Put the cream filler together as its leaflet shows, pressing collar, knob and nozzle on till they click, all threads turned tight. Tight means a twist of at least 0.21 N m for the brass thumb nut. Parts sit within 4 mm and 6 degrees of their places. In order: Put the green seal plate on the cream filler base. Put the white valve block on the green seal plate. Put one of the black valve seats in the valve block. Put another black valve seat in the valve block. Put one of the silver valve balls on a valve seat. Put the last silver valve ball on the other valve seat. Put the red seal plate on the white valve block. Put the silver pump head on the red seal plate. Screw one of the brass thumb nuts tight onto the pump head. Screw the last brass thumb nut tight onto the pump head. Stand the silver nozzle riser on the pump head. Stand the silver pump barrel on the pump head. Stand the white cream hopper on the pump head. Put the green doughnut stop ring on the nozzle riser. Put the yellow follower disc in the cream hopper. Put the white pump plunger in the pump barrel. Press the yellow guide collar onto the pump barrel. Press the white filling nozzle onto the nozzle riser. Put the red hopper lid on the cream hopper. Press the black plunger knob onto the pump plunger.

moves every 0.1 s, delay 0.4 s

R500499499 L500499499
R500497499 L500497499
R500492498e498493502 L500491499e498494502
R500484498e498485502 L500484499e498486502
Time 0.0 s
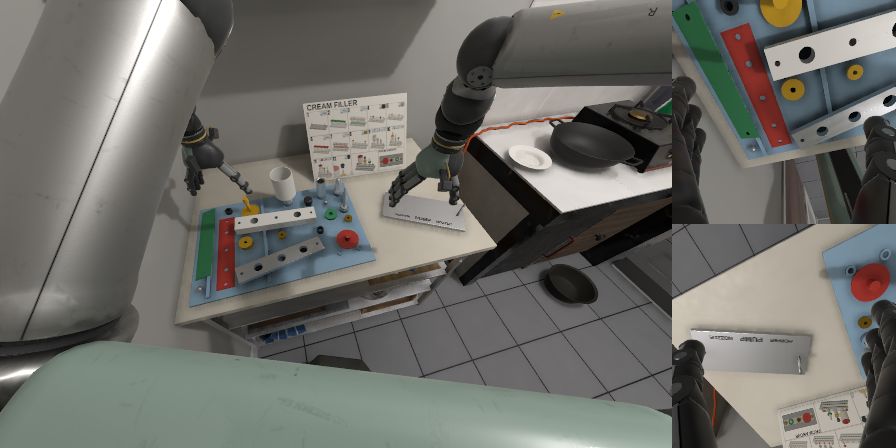C553 R546603347499600500400499510126t500425645i523574647m500574647r477574647e594509293 L412613365500600500599500490126t500576645i523426647m500426647r477426647e458510313

R500477499e498480502 L499477498e498480501
R500473498e498479501 L499473498e498478500
R499476498e498480501 L500476499e498480501
R499479499e498481502 L500479499e498482502
R500480499e498481502 L500480499e498482502
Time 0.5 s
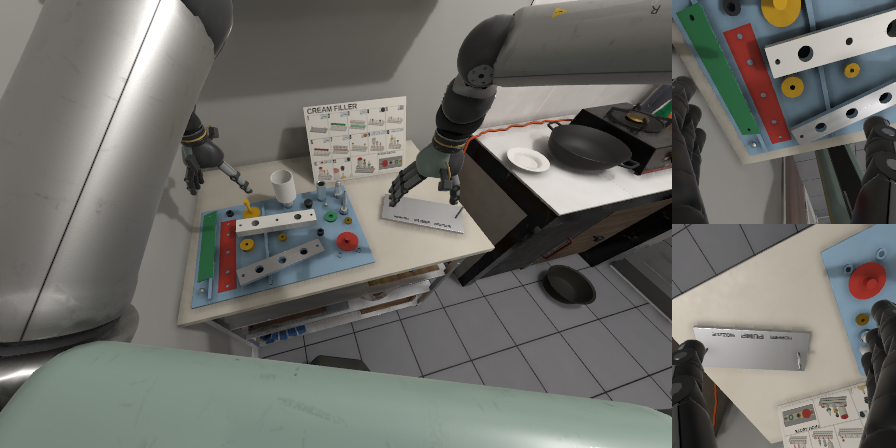C553 R546603347500600500400499510126t500425645i523574647m500574647r477574647e594510292 L412613365500600500599500490126t500576645i523426647m500426647r477426647e458511313

R500479500e498480502 L500479499e498481501
R500480499e498481502 L500480498e498482501
R500480498e498482502 L500480498e499482502
R500480498e499482502 L500480499e498482502
R500481499e498482503 L500481499e498483503
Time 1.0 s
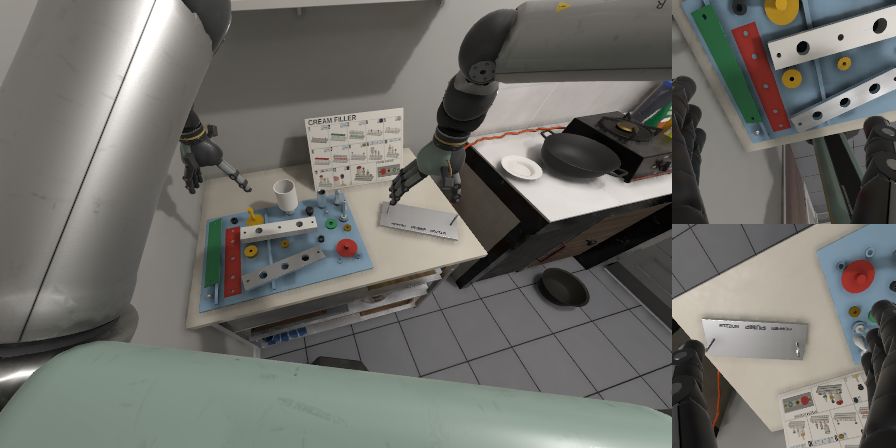C553 R546601347499600500400499510126t500425645i523574647m500574647r477574647e594510292 L412612365500600500599500490126t500576645i523426647m500426647r477426647e458510312

R499487499e498485504 L500487499e498486504
R499494499 L500494499
hold
hold
hold
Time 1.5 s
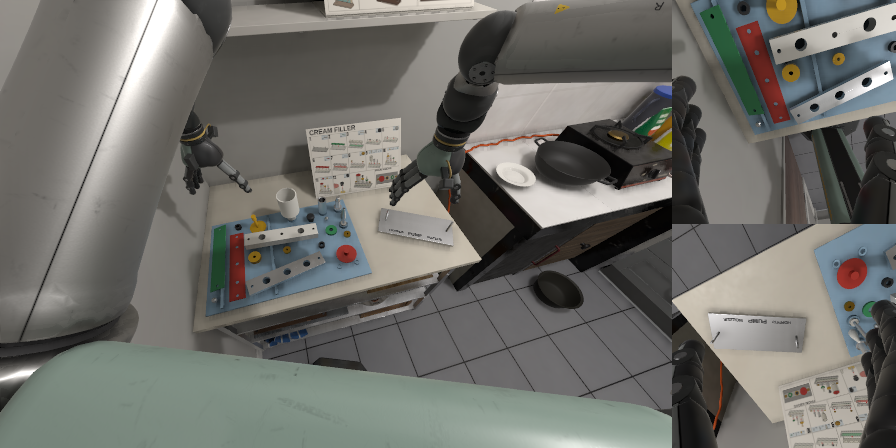C553 R546602347499600500400499510126t500425645i523574647m500574647r477574647e594510292 L412612365500600500599500490126t500576645i523426647m500426647r477426647e458510313

hold
B500499500
B503493502
B508482505
B513470508
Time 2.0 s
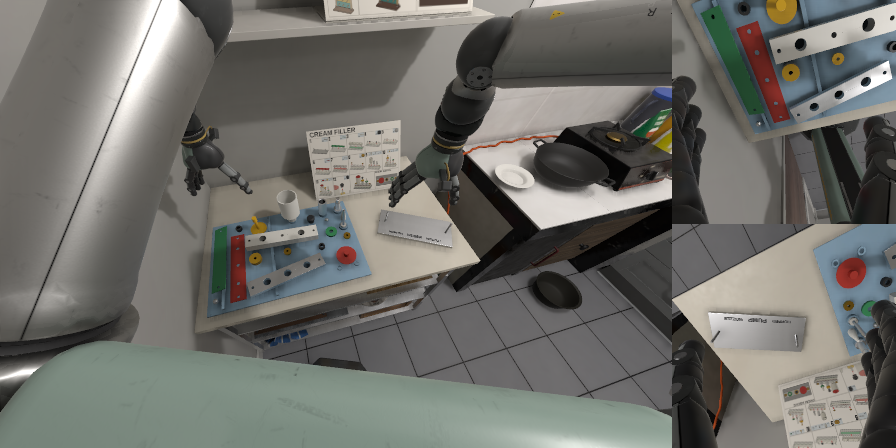C553 R546603347499600500400499510126t500425645i523574647m500574647r477574647e594509292 L412614365500600500599500490126t500576645i523426647m500426647r477426647e458510313

B518460511
B522452513
B525446515
B525445515
B524445515
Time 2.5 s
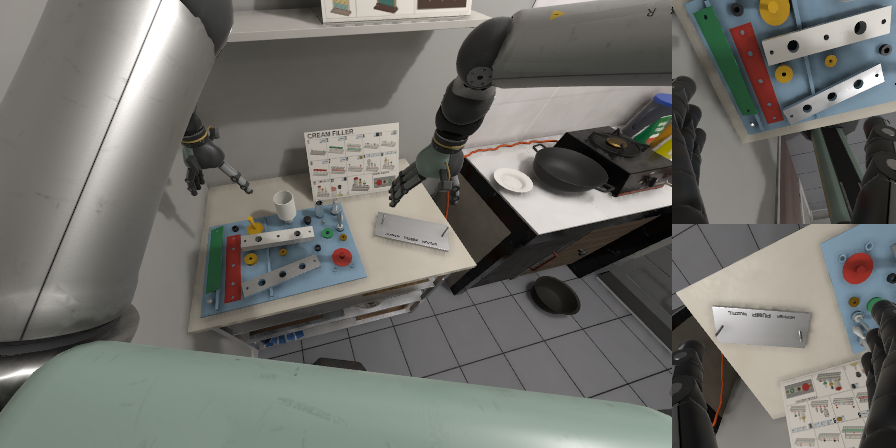C553 R547603348500600500400500510126t500425645i523574647m500574647r477574647e594510292 L413614366501600500599499490126t500576645i523426647m500426647r477426647e459510313

B522450514
B519458512
B515466510
B509479506
B504490502
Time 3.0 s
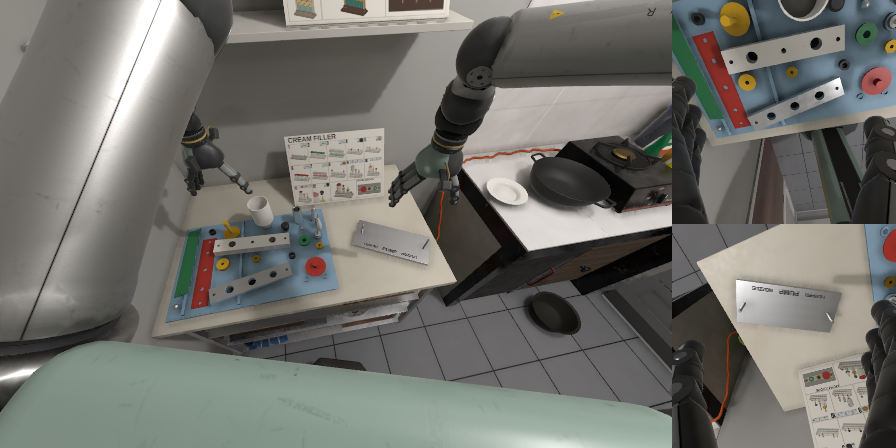C554 R546603347499600500400499510126t500425645i523574647m500574647r477574647e590509291 L411613365500600500599500490126t500576645i523426647m500426647r477426647e455510312

hold
hold
hold
hold
hold
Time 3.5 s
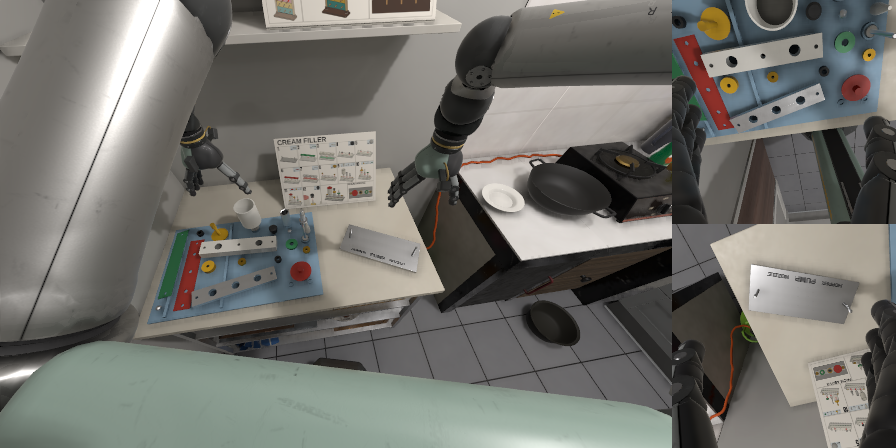C554 R545603347499600500400499510126t500425645i523574647m500574647r477574647e592509292 L411613365500600500599500490126t500576645i523426647m500426647r477426647e456510312

hold
hold
hold
hold
L498499498
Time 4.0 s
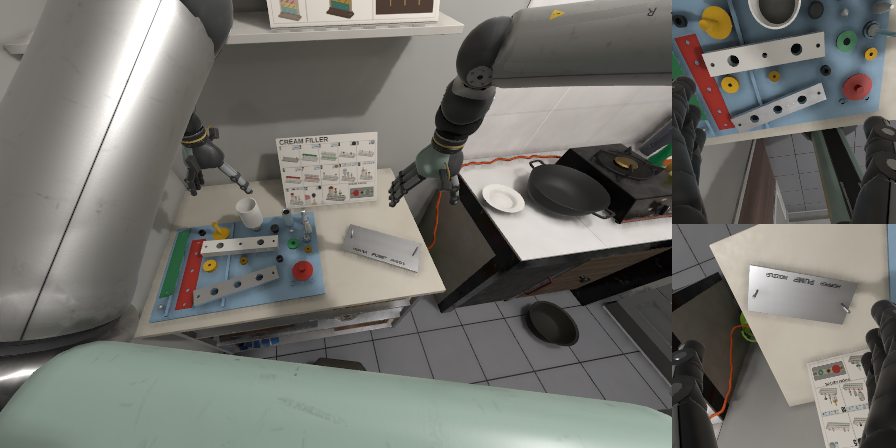C553 R546603347499600500400499510126t500425645i523574647m500574647r477574647e593509293 L412613365500600500599500490126t500576645i523426647m500426647r477426647e458510313

L494499500500499502500
L484497501500497506500
L471494502500494511500e500503502
L459490503501491516500e500502501
L449484502501488520500e502505502
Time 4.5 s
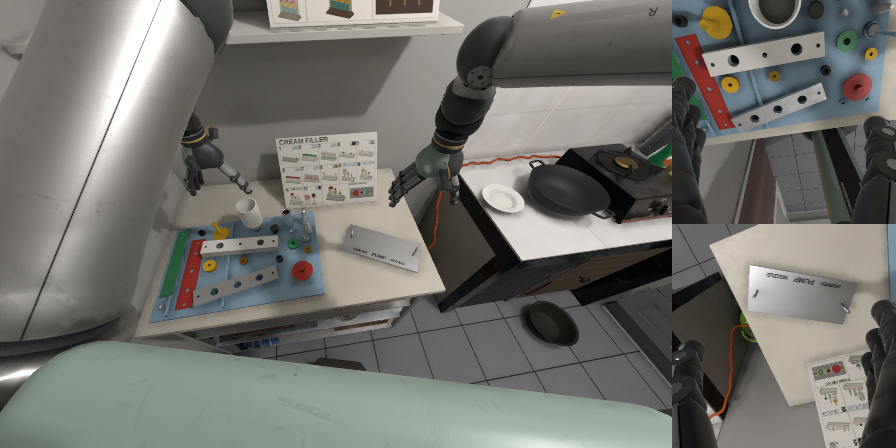C553 R546603347500600500400499510126t500425645i523574647m500574647r477574647e594509293 L411613365500600500599500490126t500576645i523426647m500426647r477426647e458510313

L440475500502486524500e504507503
L435466499503484526500e504507503
L432455496504481529500e505509503
L435445492506479531500e506509502
L441436489507478532500e507509502
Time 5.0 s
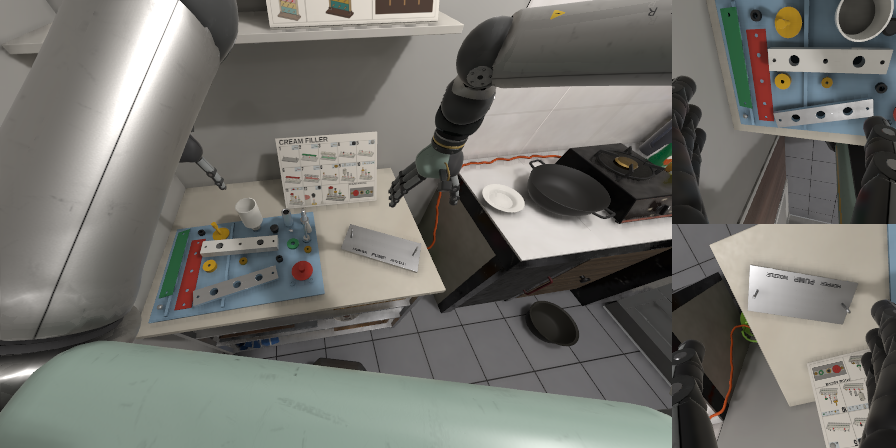C553 R546603347499600500400499510126t500425645i523574647m500574647r477574647e594509292 L390608367473596498596527506126t500576645i523426647m500426647r477426647e458511313

L448426485509477533500e507510503
L459422480511477533500e508511503
L470421477513478532500e508511502
L482424477514480530500e506511503
L492426476514480529500e505511503
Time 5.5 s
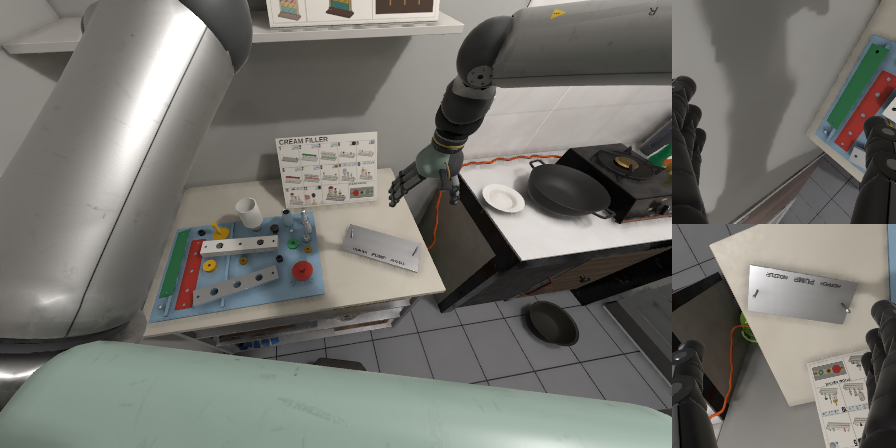C553 R546603347500600500400499510126t500425645i523574647m500574647r477574647e594509292 L354579364429569487559569542126t500576645i523426647m500426647r477426647e461514314

L501435477514483526500e505510503
L506443478514485523500e504510503
L509454479512487519500e502510504
L510464482510490516500e502509504
L509473487508493512500
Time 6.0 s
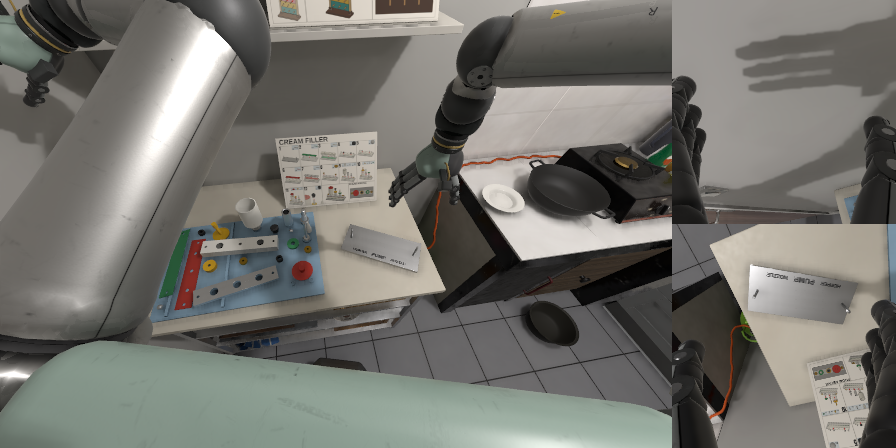C553 R546603347499600500400499510126t500425645i523574647m500574647r477574647e594509292 L342541353411533469502571570126t500576645i523426647m500426647r477426647e464517314

L506483491506495508500
L503491494503497504500
hold
hold
hold
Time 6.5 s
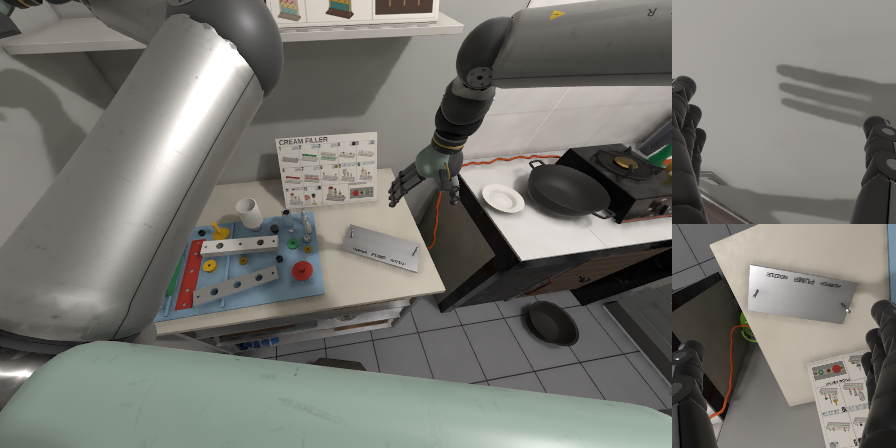C553 R546603347499600500400499510126t500425645i523574647m500574647r477574647e594509293 L347517343412511454464548580126t500576645i523426647m500426647r477426647e467520315

hold
hold
L500499497
hold
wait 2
L500499499
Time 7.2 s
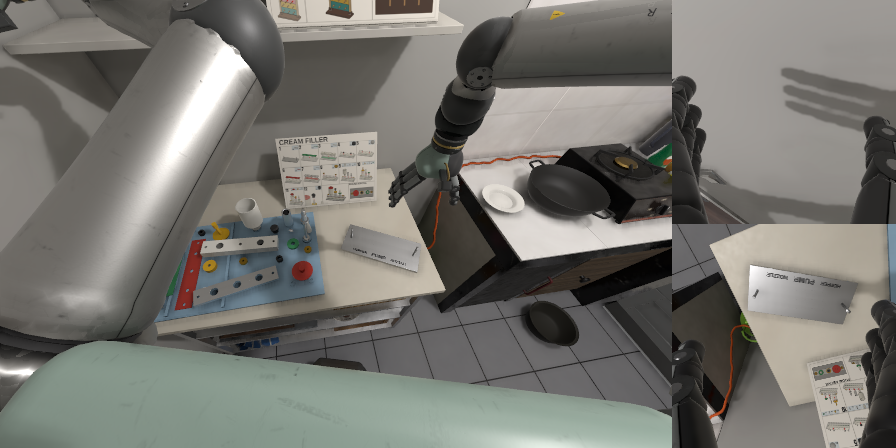C553 R546603347499600500400499510126t500425645i523574647m500574647r477574647e594509292 L347515342412510453462546580126t500576645i523426647m500426647r477426647e467520315

L501495502499501502500
L502488507498502505500e495504504
L505479513496502507500e492506506
L508471518495503510500e491510508
L513466521493503513500e490514509
L519464521492502514500e488515510
L525465520493501515500e487516509
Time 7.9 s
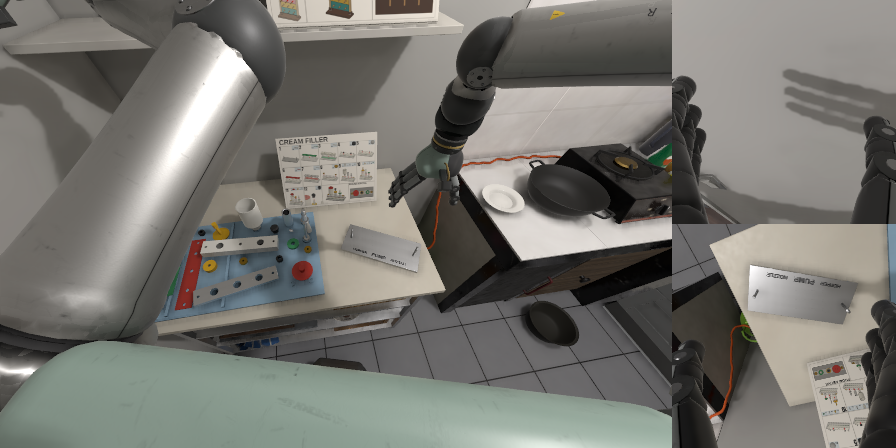C553 R546603347499600500400499510126t500425645i523574647m500574647r477574647e594509293 L348513344411506454461546580126t500576645i523426647m500426647r477426647e467521315

L530469516494500515500e488518511
L532475511494498514500e487519510
L531482506495497512500e487517509
L526488502497497510500e488516508
L520493499498497507500e489514507
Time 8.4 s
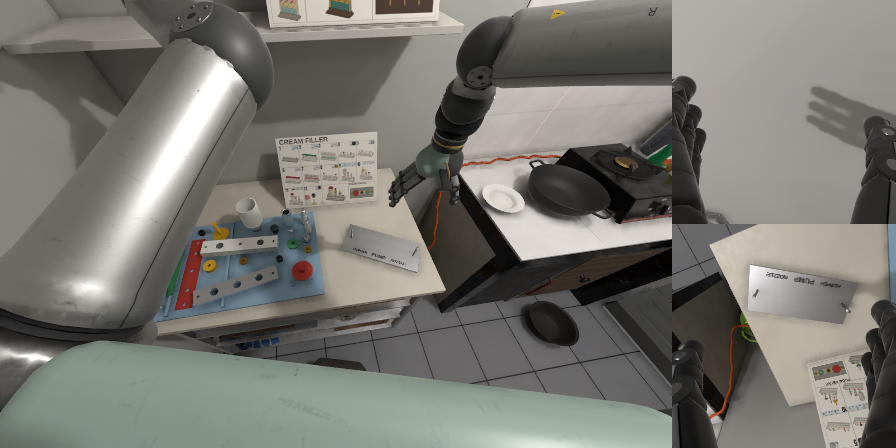C553 R546603347499600500400499510126t500425645i523574647m500574647r477574647e594509292 L356494355411481458454546576126t500576645i523426647m500426647r477426647e462525319

L513496498499498505500e490511506
L506498497
hold
hold
hold
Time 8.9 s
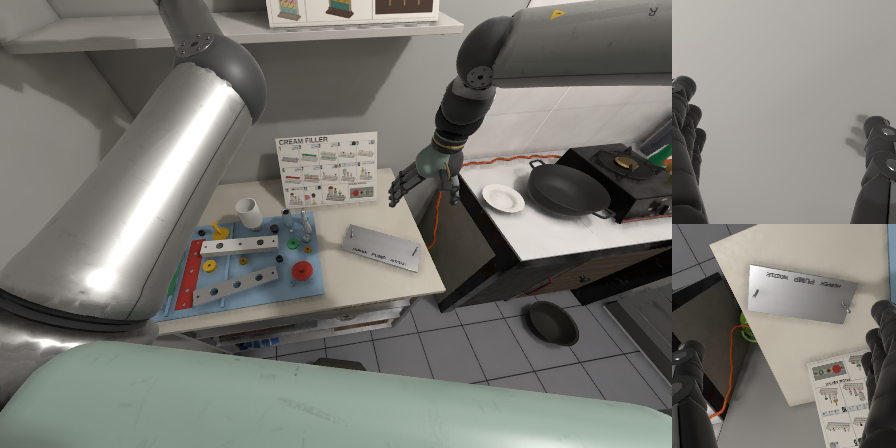C553 R546603347499600500400499510126t500425645i523574647m500574647r477574647e594509292 L372485360419460457443541571126t500576645i523426647m500426647r477426647e458531322

hold
hold
L500500496
hold
L499499496
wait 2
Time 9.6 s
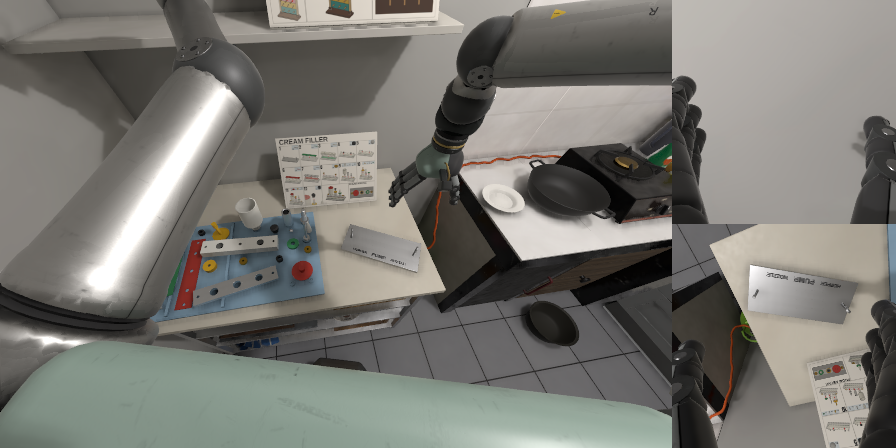C553 R546603347499600500400499510126t500425645i523574647m500574647r477574647e594509292 L374485360420458457441540570126t500576645i523426647m500426647r477426647e457532322

hold
hold
L497500496500498501500
L493500493499497502500
L487500490498495503500
L483500487497493504500
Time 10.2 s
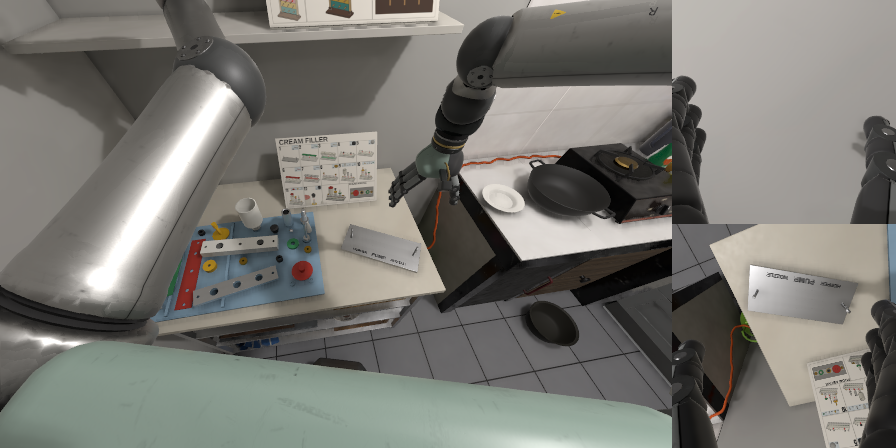C553 R546603347499600500400499510126t500425645i523574647m500574647r477574647e594509292 L373485360420458457441540570126t500576645i523426647m500426647r477426647e458532322

L479500485496491506500e477520509
L478499482495489508500e474526511
L478498480494487510500e468529509
L479496479493486512500e463532507
L482494478492485514500e460534505
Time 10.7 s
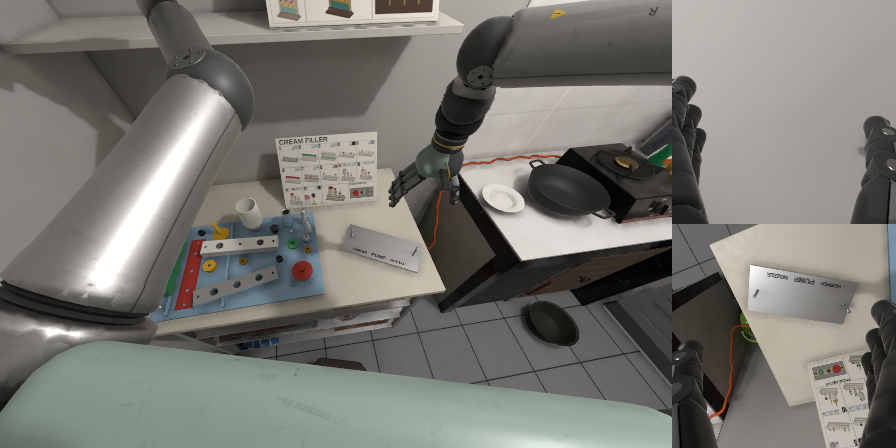C553 R546603347499600500400499510126t500425645i523574647m500574647r477574647e594509292 L368485356427452451433539563126t500576645i523426647m500426647r477426647e453535324

L488492479491485515500e459534502
L494490481490485518500e456537497
L502489485489485520500e453538493
L510489490488485522500e451537489
L519493498486485524500e449539484
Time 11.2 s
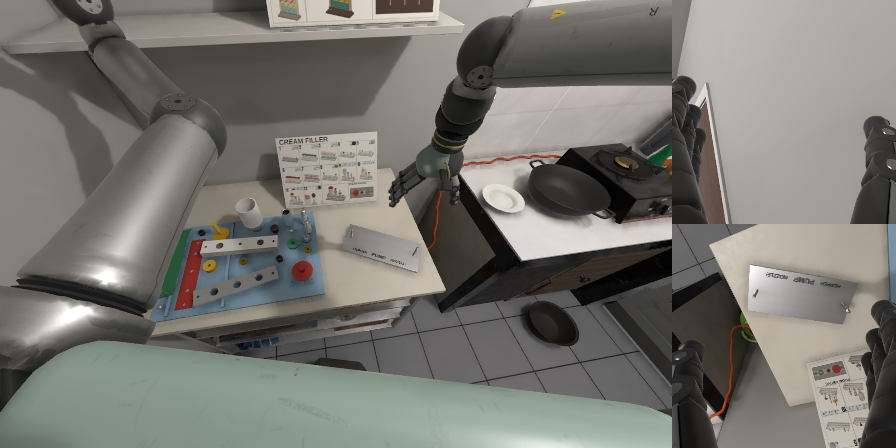C553 R546603347499600500400499510126t500425645i523574647m500574647r477574647e594509292 L357483346454432443412528538126t500576645i523426647m500426647r477426647e437549327

L527496506485486525500e451535480
L533503513484488526500e453532476
L539511520483490527500e452531471
L544521526481492528500e453527468
L545532529481494528500e456520466
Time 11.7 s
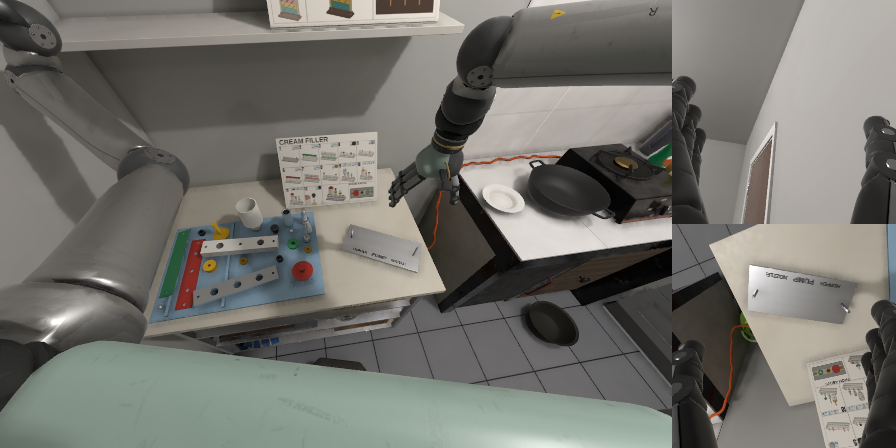C553 R546603347500600500400500510126t500425645i523574647m500574647r477574647e594509292 L363478343501411455400494508126t500576645i523426647m500426647r477426647e414569324

L544543532480495527500e458515465
L542554531480497526500e461510465
L539563528479498526500e463504465
L533568524479499524500e467500466
L527572518480501522500e470496467
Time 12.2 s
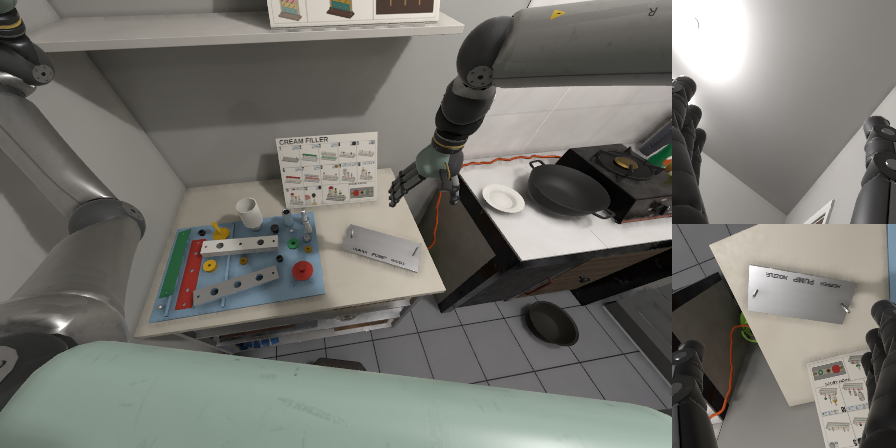C553 R546603347500600500400499510126t500425645i523574647m500574647r477574647e594509293 L386490358552415490415447503126t500576645i523426647m500426647r477426647e390584308

L522573511481502519500e474494471
L517571505482501518500e478493474
L513566500484501516500e482491478
L509561496485502514500e484489481
L505551493487502511500e487489485
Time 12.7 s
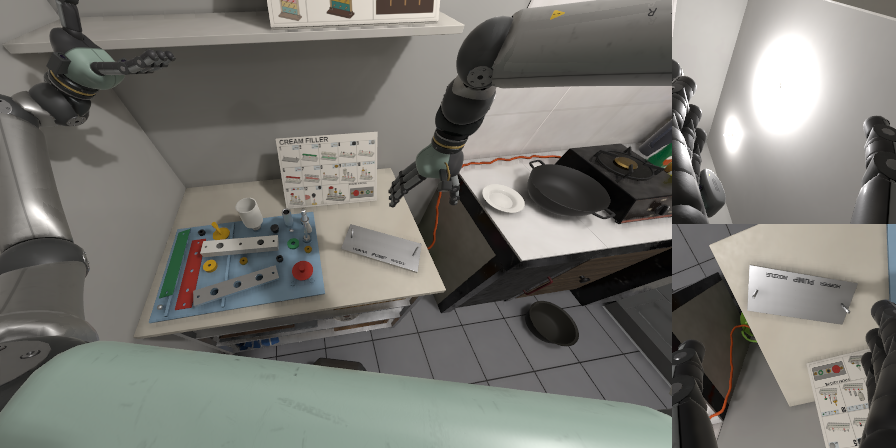C553 R546603347500600500400500510126t500425645i523574647m500574647r477574647e594509293 L404528373583447517445422529126t500576645i523426647m500426647r477426647e372588289

L503542492489502509500e491490489
L503533492492501507500e493493492
L502523493494501505500e495494495
L502511495
L501502497499500501500
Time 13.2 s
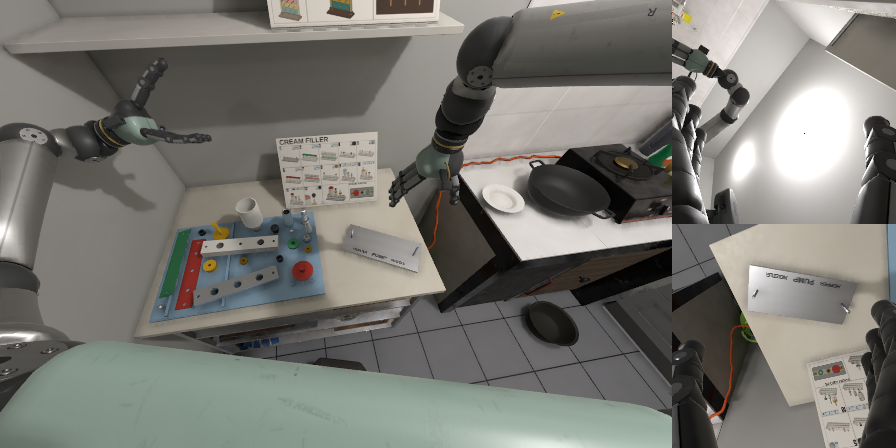C553 R546603347500600500400500510126t500425645i523574647m500574647r477574647e594510293 L409563373594476526465423553126t500576645i523426647m500426647r477426647e362585277

L502499498
hold
hold
hold
hold
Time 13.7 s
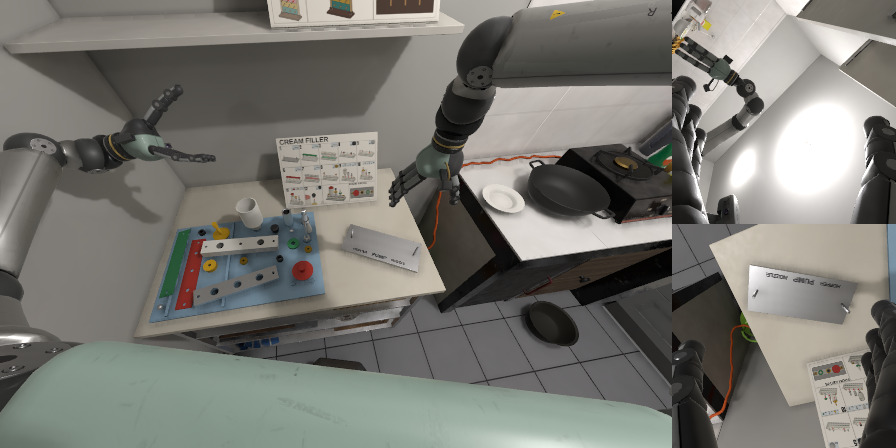C553 R546603347500600500400500510126t500425645i523574647m500574647r477574647e594509293 L409572371595483526470425559126t500576645i523426647m500426647r477426647e360583274

L502498498
L503497499
hold
L502499498
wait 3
L504499498500500501500
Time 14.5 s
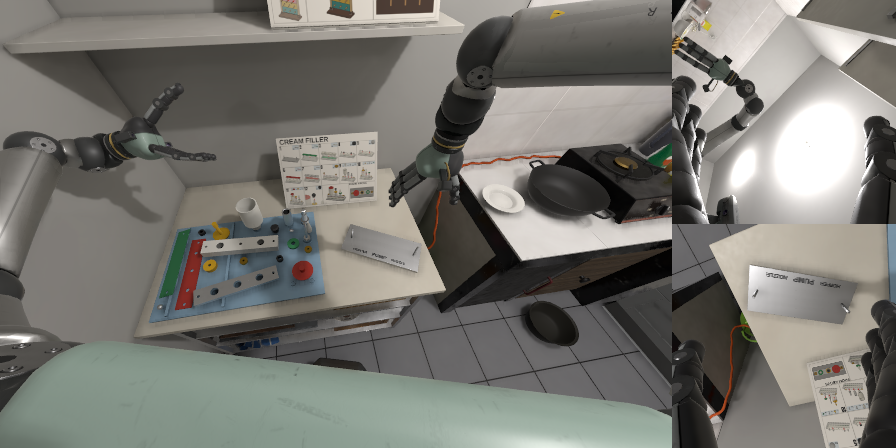C553 R546603347500600500400500510126t500425645i523574647m500574647r477574647e594509293 L409571372595483526471425559126t500576645i523426647m500426647r477426647e360583274

L507501499500500502500
L510503500500501503500
L513506500500501505500
L515507501501502507500
L518510501501502508500
L520511500501502509500
L522515500501503511500
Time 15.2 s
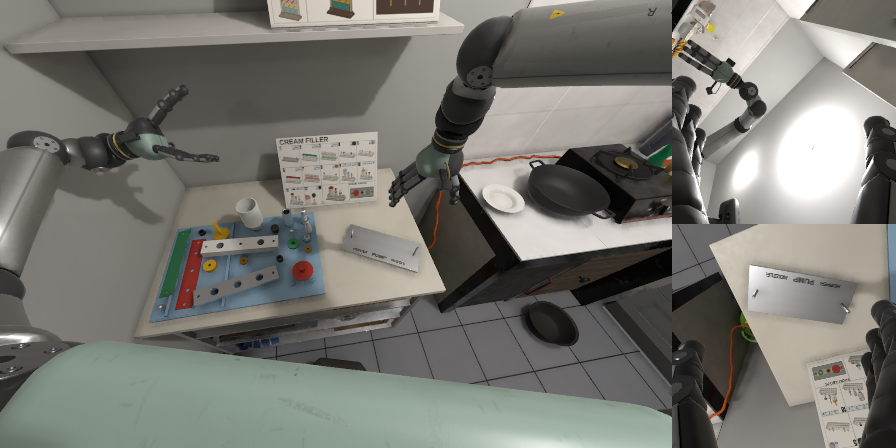C553 R546603347500600500400500510126t500425645i523574647m500574647r477574647e594509293 L412573372596486525473425560126t500576645i523426647m500426647r477426647e360582274

L522516500502503513500
L522518499502503514500
L521521497502503515500
L519523496502504516500
L515525495503504517500e503487513
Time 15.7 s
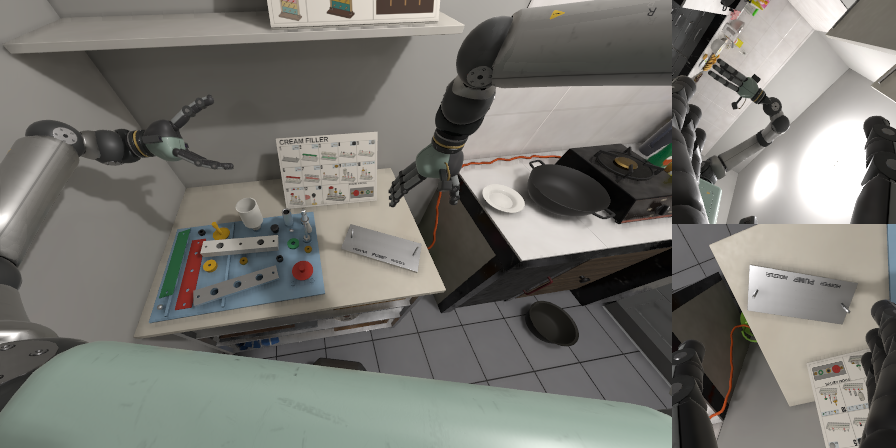C553 R546603347500600500400500510126t500425645i523574647m500574647r477574647e594509293 L421579374598501521488420559126t500576645i523426647m500426647r477426647e361578278

L512526495504504519500e502484511
L507527494504505520500e503482511
L502527492504505520500e502482509
L497528491504505520500e501482508
L492529491504506521500e503481508
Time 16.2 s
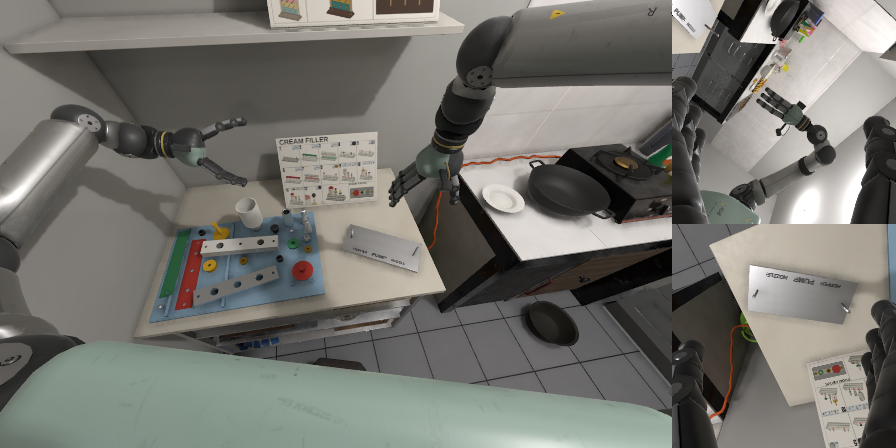C553 R546603347500600500400500510126t500425645i523574647m500574647r477574647e594509293 L431593373595528515515418556126t500576645i523426647m500426647r477426647e362572284

L487527490504506521500e502482507
L481526489504506521500e501483505
L476525488503506521500e501482504
L473522488503506521500e501482503
L470519488503506520500e501482501
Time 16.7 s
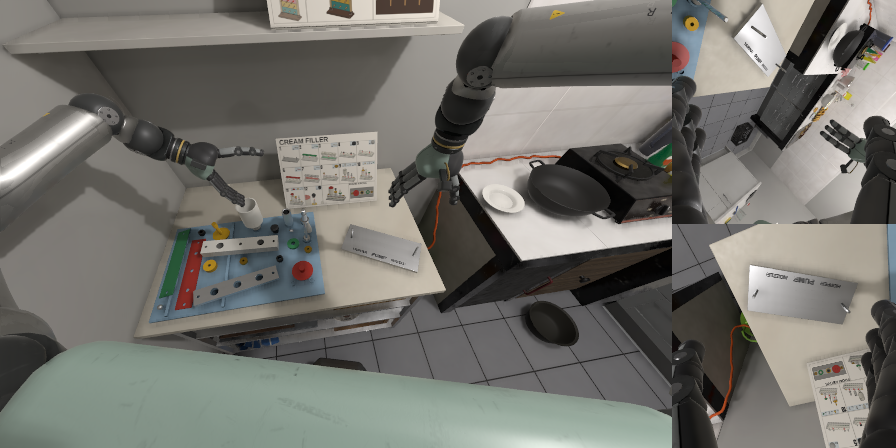C553 R546603347500600500400500510126t500425645i523574647m500574647r477574647e594509293 L430610370579560509550427546126t500576645i523426647m500426647r477426647e362562287

L468517487502506519500e500484501
L466515487501506518500e500487501
L466513487501506517500e501486500
L467510487501505516500e501485499
L468507486500505515500e500489499
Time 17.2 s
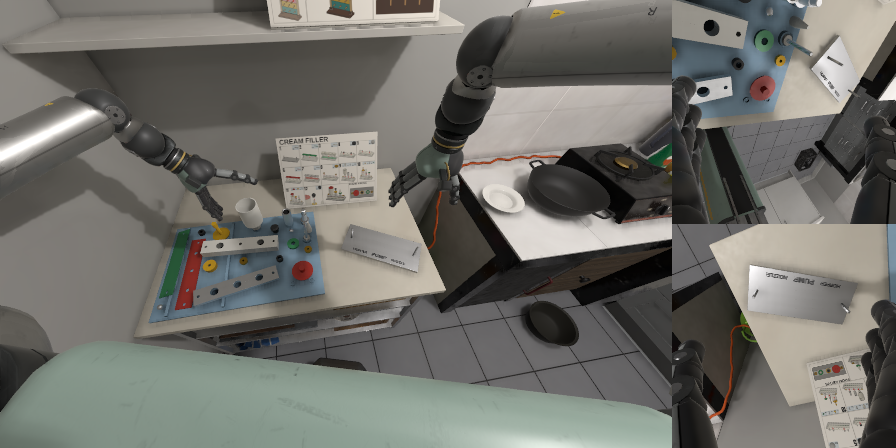C553 R546603347500600500400500510126t500425645i523574647m500574647r477574647e594509293 L416623364552585506579450535126t500576645i523426647m500426647r477426647e361552287

L469506486499504514500e500490499
L471505487499504513500e501490500
L475503488500504511500e500492498
L478502489499503509500e500492498
L482501490499502507500e501494500
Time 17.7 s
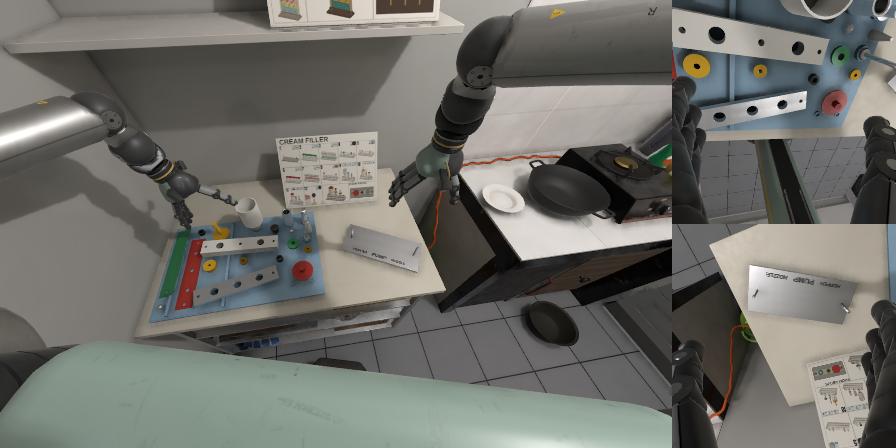C553 R546603347500600500400500510126t500425645i523574647m500574647r477574647e594509293 L396631357524597503594476525126t500576645i523426647m500426647r477426647e360545284

L486500492499502506500e500495499
L489500493499502505500e501496501
L493500495e502498503
L498499497500501502500e502498503
hold
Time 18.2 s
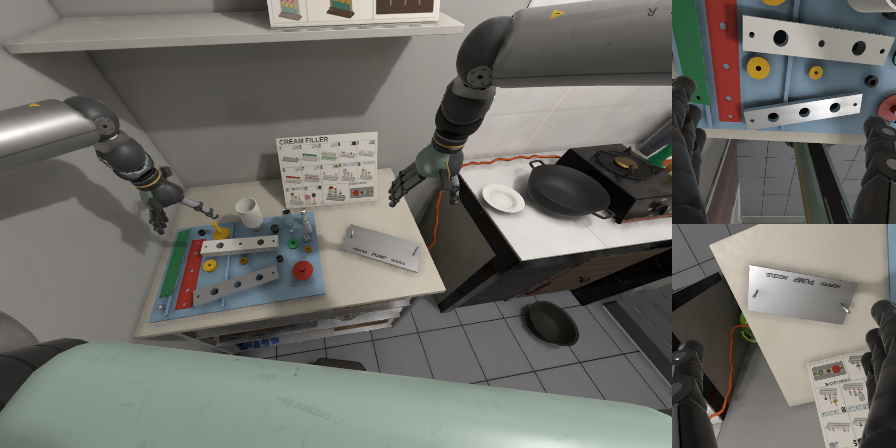C553 R546603347500600500400500510126t500425645i523574647m500574647r477574647e594509293 L381633351505600501598495519126t500576645i523426647m500426647r477426647e359541282

L501498499
hold
hold
hold
hold
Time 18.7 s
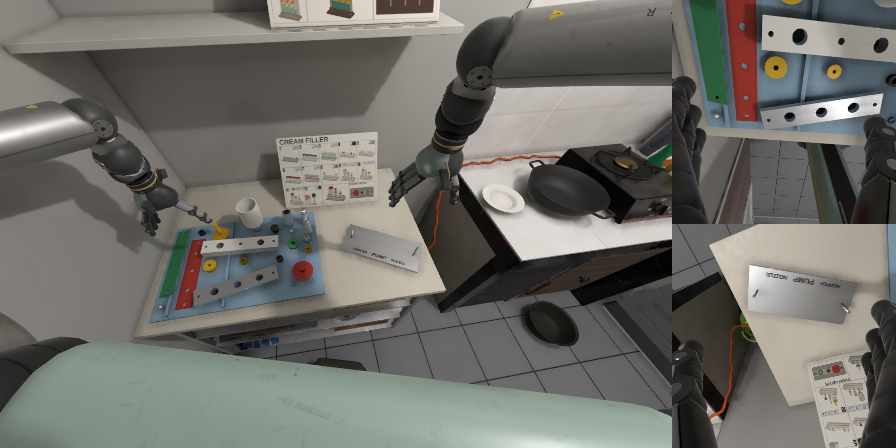C553 R546603347500600500400500510126t500425645i523574647m500574647r477574647e594509293 L378634349500600500599500517126t500576645i523426647m500426647r477426647e359540281

L501499499
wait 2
R507494494 L494504503t500499500i500501500m500501500r500501500
R514487487 L486510509t500495500i500505500m500505500r500505500
R522478480 L477518516t500492500i500508500m500508500r500508500
R528472475 L470523520t500490500i500509500m500509500r500509500
R532468471e521483465 L465527522501500499500t500490500i500510500m500510500r500510500e514515525
R533467470e517479460 L463530521t500492500i500510500m500510500r500510500
R533466469e517484461 L463536514t500493500i500511500m500511500r500511500
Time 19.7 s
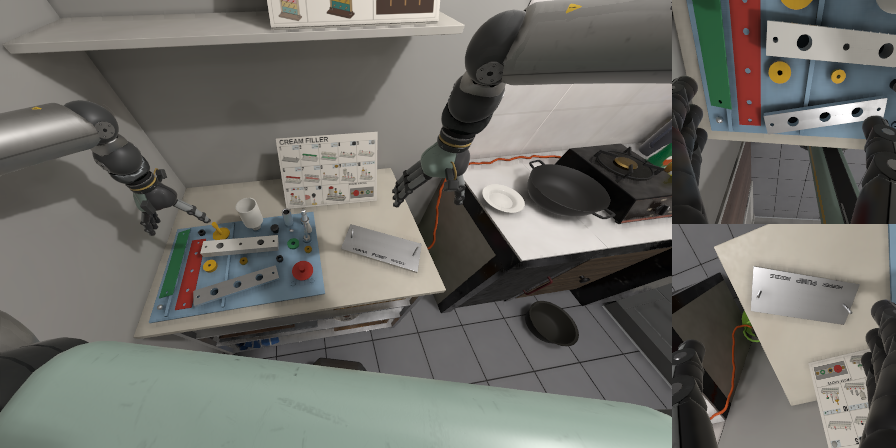C553 R549601345500600500400500510126t500425645i523574647m500574647r477574647e597508290 L374636352500600500599500517126t500574645i523428647m500428647r477428647e360541283

R533466469e514486461 L467539507t500494500i500511500m500511500r500511500
R533466470e509485460 L473542496501499500500t500494500i500511500m500511500r500511500
R533467470e508490463 L478544485t500493500i500511500m500511500r500511500
R533467470e506491464 L484543476t500492499i500511500m500511500r500511500
R530469472e498485465 L490538472501500500500t500491499i500511500m500511500r500511500
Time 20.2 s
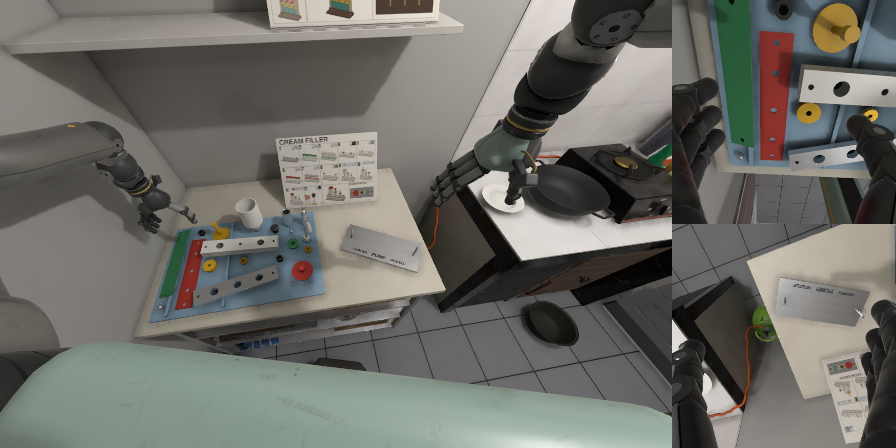C553 R565584330499600501400499510126t500425645i523574647m500574647r477574647e610500269 L355653363501600500599499516099t500561646i523444647m500444647r477444647e367549296

R523476478e493484473 L495528476t500490500i500505500m500505500r500505500
R515485486e491487484 L498518483t500490500i500504500m500504500r500504500
R509493495 L500508492t500490500
L501502498t500499500i500502500m500502500r500502500
Lt500490499i500507499m500507499r500507499
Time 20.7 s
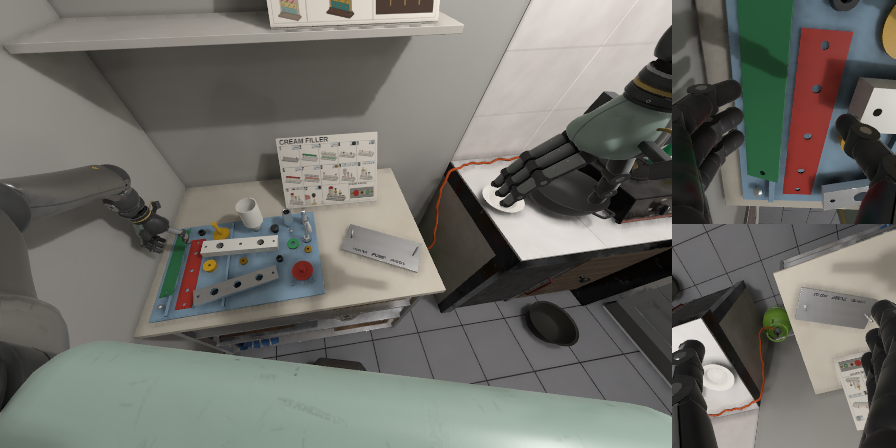C553 R582566315499600501400499509126t500425645i523574647m500574647r477574647e615494246 L344676355502600500599498517073t500551645i523461647m500461647r477461647e368561296

Lt500498500i500501500m500501500r500501500
Lt500498500
Lt500499500
L500498498
Li500499500
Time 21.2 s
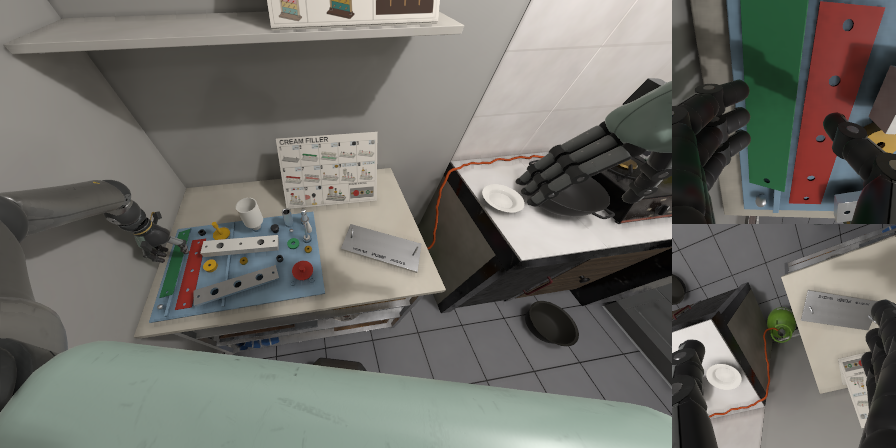C553 R587562312499600500400499510126t500425645i523574647m500574647r477574647e613491241 L343682351502600500599498517058t500541645i523466647m500466647r477466647e367564294

R501500499
L501498499
L501498498
hold
hold
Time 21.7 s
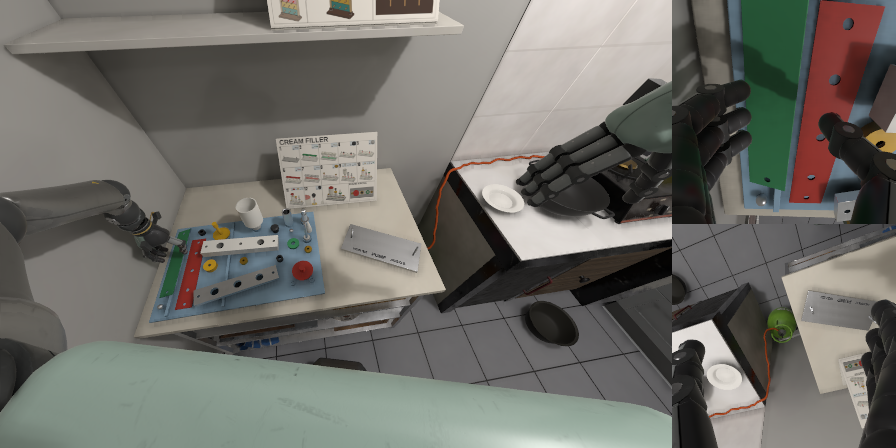C553 R587562312500600500400500510126t500425645i523574647m500574647r477574647e613491242 L343681351502600501599498517054t500538645i523466647m500466647r477466647e366563294

L500499499
L499501499500500499500
L498503498
L498503498500500499500
L498502498
